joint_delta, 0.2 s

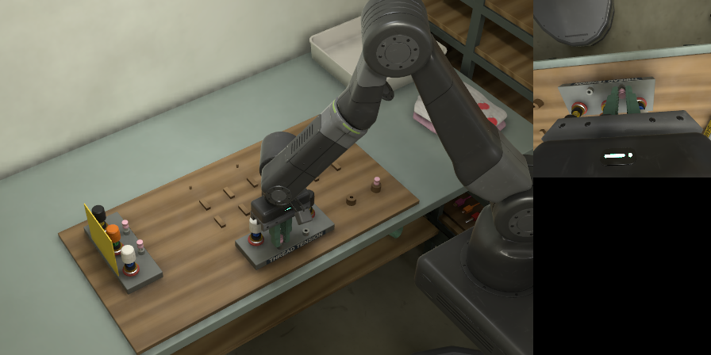R joints -54 44 100 0 36 53, 368 312 843, -1 0 -100, 0 100 0, 12. Torso joints 465. Base. Camera -524 936 2091, 59 -39 -70, -55 -83 0

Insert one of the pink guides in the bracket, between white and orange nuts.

R500500503500493500510 B500500500
